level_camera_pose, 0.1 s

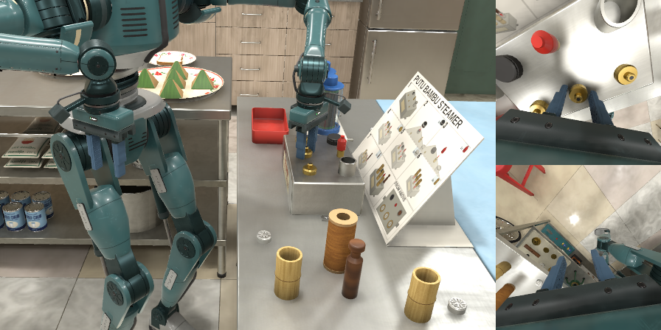R -254 475 879, 0 100 0, -87 0 49, 47. L 162 570 1163, 0 100 0, -59 0 -80, 41. Base. Camera 676, 1 47 88, 100 -3 0
R436619470500600500413500549047 L541642541500600500441500420041 B500500500

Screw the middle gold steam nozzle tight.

L541642541500600499489499401041
